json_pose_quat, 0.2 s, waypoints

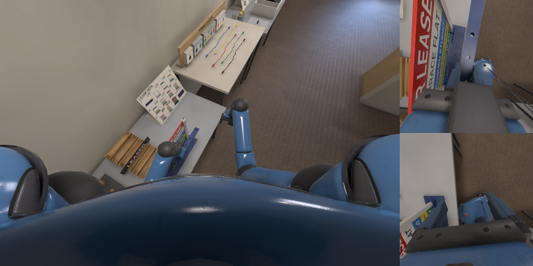R 502 -198 305, 14 2 -99, -35 -93 -7, 94. L 345 88 287, 32 -20 -93, -49 -87 2, 27. Base. Camera 92 -2 1039, 43 -1 -90, -3 -100 0
{"right": {"position": [0.502, -0.198, 0.305], "rotation": [0.021, -0.981, 0.180, -0.068], "gripper": 0.094}, "left": {"position": [0.345, 0.088, 0.287], "rotation": [0.058, 0.950, -0.249, 0.182], "gripper": 0.027}, "base": [0.000, 0.000, 0.000]}

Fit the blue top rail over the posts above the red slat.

{"left": {"position": [0.364, 0.110, 0.338], "rotation": [0.060, 0.948, -0.249, 0.191], "gripper": 0.000}}
